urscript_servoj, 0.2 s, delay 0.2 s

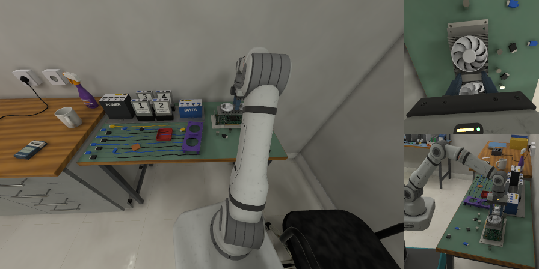R joints 23 31 80 0 68 -100, 615 -230 127, 0 0 -100, -98 21 0, 46. Torso joints 408. Camera 2 131 590, 67 -17 -72, -24 -97 0
servoj([0.3929, 0.5484, 1.3956, 0.0002, 1.1927, -1.7520])
rq_move(149)
set_torso([0.408])

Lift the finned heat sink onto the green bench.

servoj([0.3692, 0.3855, 1.5059, -0.0004, 1.2469, -1.6998])
rq_move(172)
